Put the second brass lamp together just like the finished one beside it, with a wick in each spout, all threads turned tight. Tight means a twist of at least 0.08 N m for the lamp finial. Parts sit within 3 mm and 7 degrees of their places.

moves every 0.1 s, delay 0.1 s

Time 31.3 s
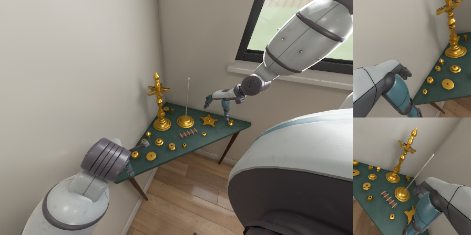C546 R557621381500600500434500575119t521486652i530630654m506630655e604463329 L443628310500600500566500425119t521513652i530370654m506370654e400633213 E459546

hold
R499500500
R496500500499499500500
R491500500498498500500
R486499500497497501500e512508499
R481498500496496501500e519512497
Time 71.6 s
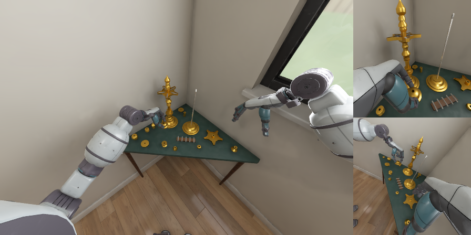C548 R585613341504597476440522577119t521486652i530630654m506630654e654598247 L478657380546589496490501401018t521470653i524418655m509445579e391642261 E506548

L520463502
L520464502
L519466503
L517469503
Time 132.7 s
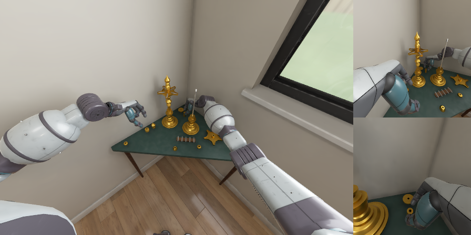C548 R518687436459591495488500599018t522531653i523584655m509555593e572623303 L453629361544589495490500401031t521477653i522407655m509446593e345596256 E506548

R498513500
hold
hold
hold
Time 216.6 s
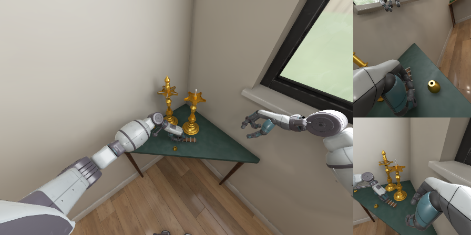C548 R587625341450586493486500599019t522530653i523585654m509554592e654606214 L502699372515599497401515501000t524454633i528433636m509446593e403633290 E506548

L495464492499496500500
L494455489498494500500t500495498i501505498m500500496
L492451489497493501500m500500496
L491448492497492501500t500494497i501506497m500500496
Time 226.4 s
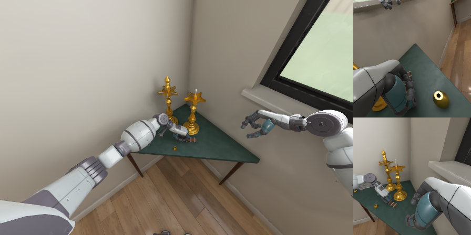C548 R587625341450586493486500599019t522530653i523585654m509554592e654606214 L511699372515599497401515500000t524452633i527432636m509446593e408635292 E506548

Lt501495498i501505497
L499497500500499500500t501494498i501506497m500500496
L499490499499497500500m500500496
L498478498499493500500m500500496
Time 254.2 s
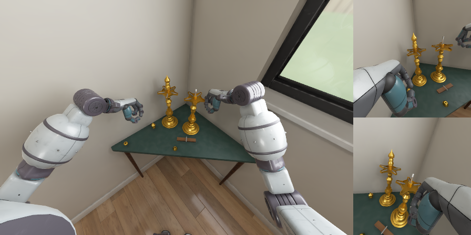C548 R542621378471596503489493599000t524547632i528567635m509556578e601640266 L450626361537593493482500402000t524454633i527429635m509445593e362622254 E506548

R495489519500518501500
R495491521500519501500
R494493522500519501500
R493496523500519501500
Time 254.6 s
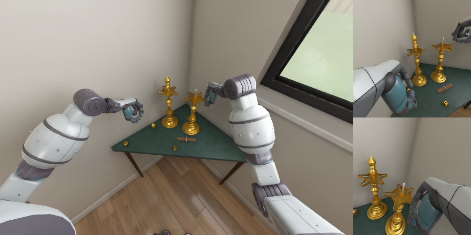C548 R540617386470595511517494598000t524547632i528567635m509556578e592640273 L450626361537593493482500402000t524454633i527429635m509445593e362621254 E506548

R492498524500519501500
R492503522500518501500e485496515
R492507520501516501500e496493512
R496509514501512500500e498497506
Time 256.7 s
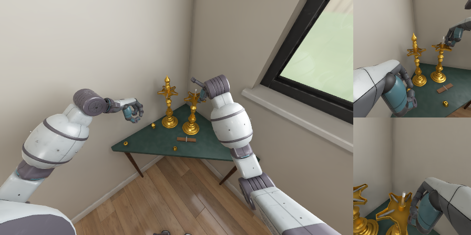C548 R536623399473594522552495585000t524548633i527567636m509556578e581640280 L450626361537593493482500402000t524454633i527429635m509445593e362622254 E506548

Rt500498500i500501500
Ri500501500
Rt500498500i500503500m500499502
Rm500499507
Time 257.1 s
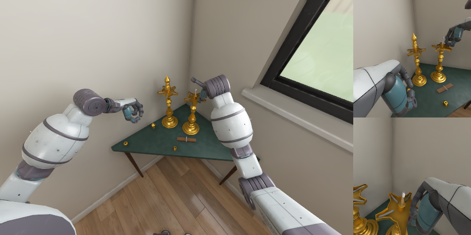C548 R536623399473594522552495585000t524546633i527568636m509556578e581640280 L450626361537593493482500402000t524454633i527429635m509445593e362622254 E506548

R500499500t500500501
R500493500m500500507
R500488499m500500506
R500491499m499500506
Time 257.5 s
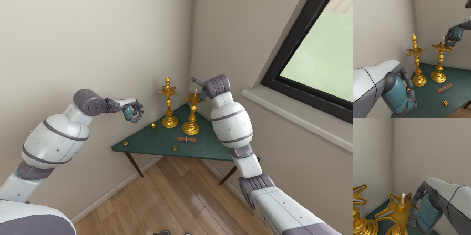C548 R536622399473594522552495585000t524545633i527571636m509555586e581639280 L450626361537593493482500402000t524454633i527429635m509445593e362621254 E506548

hold
R500500501m500500503
hold
hold
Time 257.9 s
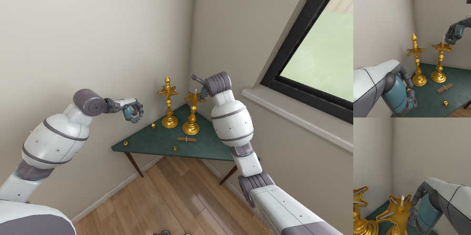C548 R536619399473594522552495585000t524546634i527571636m508555592e581639282 L450626361537593493482500402000t524454633i527429635m509445593e362622254 E506548

hold
R503495492500498500500
R507490483500495499500t500499500i500502500
R509490473500489498500t500496500i499504500
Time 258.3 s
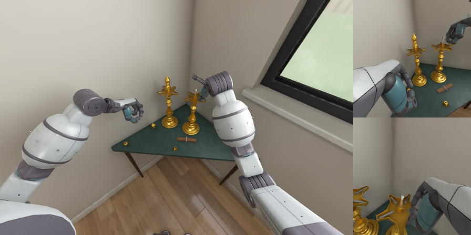C548 R537618397473594522550495586000t524546634i527571636m509554592e581639281 L450626361537593493482500402000t524454633i527429635m509445593e362621254 E506548

R508494465499484497500
R505499464499482497500e530502478
R502504468499482497500e529501477
R498511473499482497500
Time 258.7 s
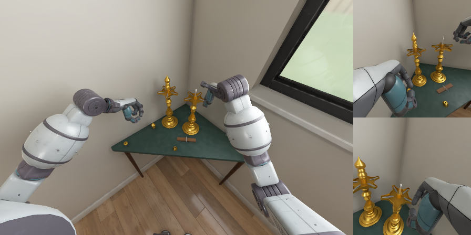C548 R540616382473595515529493595003t524542634i527575636m509554593e592640274 L450626362537593493482500402000t524454633i527429635m509445593e362622254 E506548

R496514477500482498500
R495515481500483498500
R495515484500484498500
R496514488500486498500
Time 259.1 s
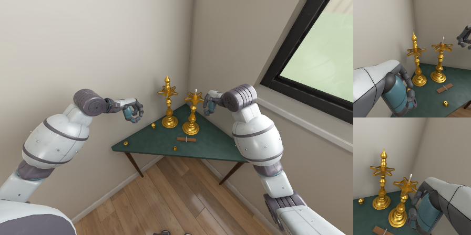C548 R538622373474596509504492600003t524542634i527575636m509554593e601640265 L450626362537593493482500402000t524454633i527429635m509445593e362622254 E506548

R495515490500487499500
R495514492500488499500
R495514493500489499500
R496513495501490499500
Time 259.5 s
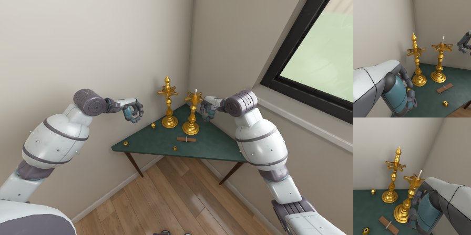C548 R536628368476597505485492598003t524542634i527575636m509554593e606640260 L450626362537593493482500402000t524454633i527429635m509445593e362622254 E506548

R496513495501490499500
R495513496501490499500
R495514497501490499500
R495516497501490499500
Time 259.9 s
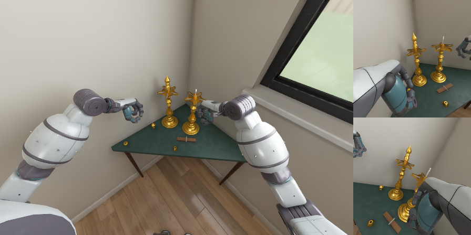C548 R534634366477597502470491595003t524542634i527575636m509554593e609639257 L450626362537593493482500402000t524454633i527429635m509445593e362622254 E506548

R495517498501489499500
R493520499501487499500
R492524499501485498500
R491527500502484498500
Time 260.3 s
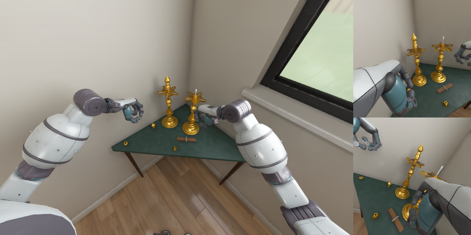C548 R531642365479598500453490588003t524542634i527575636m509554593e612638256 L450626362537593493482500402000t524454633i527429635m509445593e362622254 E506548

R491528503503483499500
R490529504502483499500
R490530505502483499500
R490531507503483499500
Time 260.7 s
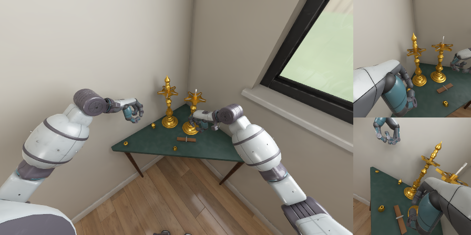C548 R528655366482598498432489573003t524542634i527575636m509554593e613637257 L450626362537593493482500402000t524454633i527429635m509445593e362622254 E506548

R490532509503483499500e491501511
R490534511503483499500
R489536513503483500500
R489537514503482500500
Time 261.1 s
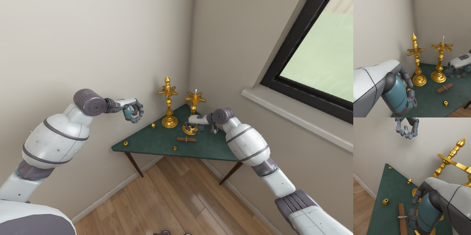C548 R523669370484599498415487552003t524542634i527575636m509554593e610637263 L450626362537593493482500402000t524454633i527429635m509445593e362622254 E506548

R490538515503482499500
R491537516503482499500
R492535514503484500500
R494527510503488500500
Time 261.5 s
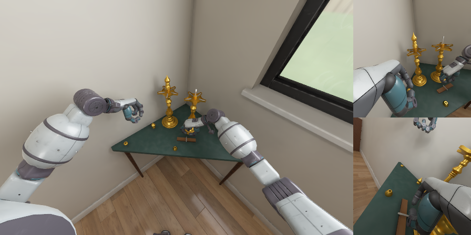C548 R519685377485599498405486527003t524542634i527575636m509554593e602636272 L450626362537593493482500402000t524454633i527429635m509445593e362622254 E506548

R497517505502492500500
R500507502501496500500
R500503500
hold
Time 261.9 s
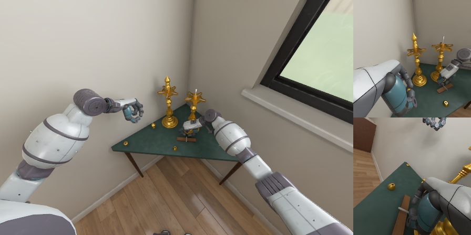C548 R518692379485599499402485516003t524542634i527575636m509554593e597635277 L450626362537593493482500402000t524454633i527429635m509445593e362622254 E506548

hold
hold
R500505500
R501510499
R501514499
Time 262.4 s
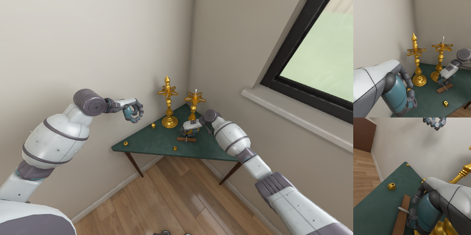C548 R518693379485599499403485516003t524542634i527575636m509554593e596636277 L450626362537593493482500402000t524454633i527429635m509445593e362622254 E506548

R501514500
R500512500
R500509500
hold
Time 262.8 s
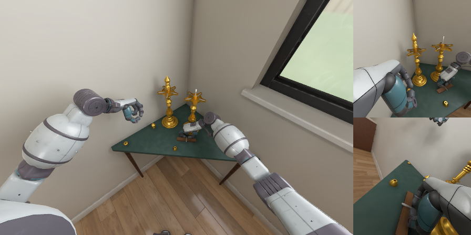C548 R518699379485599499403485517003t524542634i527575636m509554593e595637277 L450626362537593493482500402000t524454633i527429635m509445593e362622254 E506548

hold
Rt499502501i500498500
R500503500t500505501i501495500
Ri501495500
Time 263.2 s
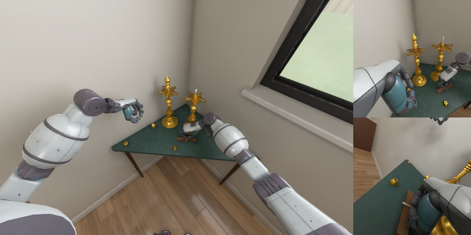C548 R518699379485599499403485517002t524543633i527574636m509554593e595637277 L450626362537593493482500402000t524454633i527429635m509445593e362622254 E506548

Rt500504501i501495500
Rt500502501i501495500
Rt499502501i500495500
Rt500498500i500499499
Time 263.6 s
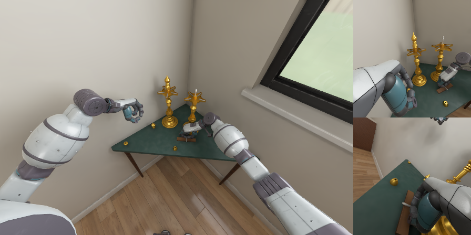C548 R518699379485599499402485517000t524548633i528569636m509554593e595637277 L450626362537593493482500402000t524454633i527429635m509445593e362622254 E506548

Rt500501498i500497497m500500498
Rt501504497i501495496m500499496
Rt501505498i501494497
R500501499m500500496
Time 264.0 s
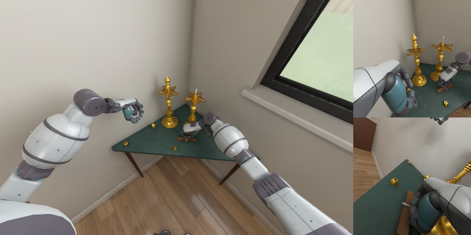C548 R518699379485599499402485517000t524548632i528567635m509554591e595637277 L450626362537593493482500402000t524454633i527429635m509445593e362622254 E506548

R500497499m500500496
R500491498t501506498m500500496
R500479497502500499500i501494497m500500496
R501469495503500499500
